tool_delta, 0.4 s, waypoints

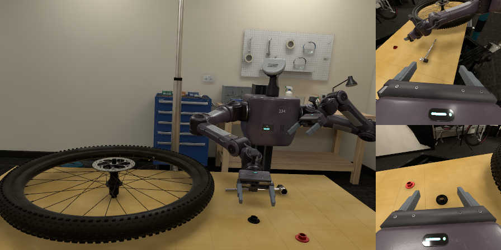R 253 428 903, -7 41 -91, -100 0 8, 96. L 525 271 1300, -74 55 -38, -34 19 92, 110. Camera 491, 1 20 98, 100 -5 0

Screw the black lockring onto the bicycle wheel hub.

R490503514476501509443 L500500500
